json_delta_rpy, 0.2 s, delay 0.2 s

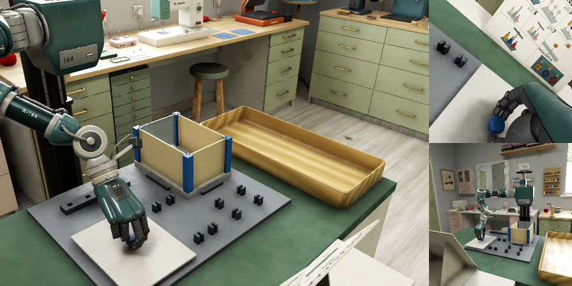R 640 -249 49, 0 -1 -100, 100 -9 0, 28, tips 15 24 124, 24 67 125, 6 67 125, -10 40 66, -22 39 60. Base. Camera 1194 -665 650, -55 69 -47, 77 63 3

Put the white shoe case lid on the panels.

{"arm": {"position": {"x": 0.0, "y": 0.9, "z": 0.5}, "grip": 0.07, "thumb": {"thumb_x": -0.2, "thumb_y": 1.7, "thumb_z": 0.0}, "index": {"index_x": 0.0, "index_y": -2.0, "index_z": 0.1}, "middle": {"middle_x": 0.0, "middle_y": -1.4, "middle_z": 0.1}}}
